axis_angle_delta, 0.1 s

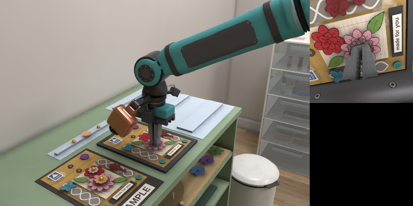R 594 -21 22, -1 1 -100, -98 19 1, 6. Camera 290 671 494, 36 -83 -42, -92 -39 -2

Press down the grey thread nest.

position: 1.1 0.1 1.9; rotation: 0.18 -0.98 -0.01 0.1; gripper: 0.8
